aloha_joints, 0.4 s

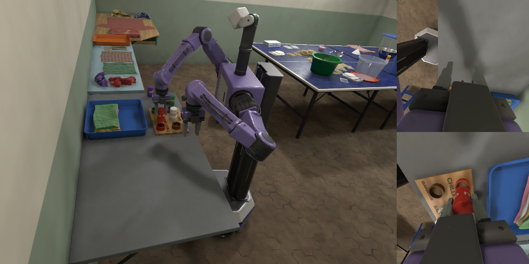R joints 145 -12 34 93 3 -61 -41, 463 14 903, 0 -1 -100, 98 18 0, 42. L joints 153 91 52 135 54 140 -87, 330 329 992, 0 0 -100, 98 18 0, 47. Torso joints 664. Base. Camera 471 1236 1632, -16 -81 -57, -99 11 11
[2.677, 1.596, 0.907, 2.351, 0.936, 2.438, -1.510, 0.50, 2.528, -0.203, 0.593, 1.629, 0.048, -1.069, -0.718, 0.45, 0.664, 0.000, 0.000, 0.000]

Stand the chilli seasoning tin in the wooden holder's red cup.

[2.676, 1.595, 0.906, 2.351, 0.937, 2.436, -1.509, 0.50, 2.482, -0.222, 0.581, 1.633, 0.009, -1.002, -0.725, 0.39, 0.664, 0.000, 0.000, 0.000]
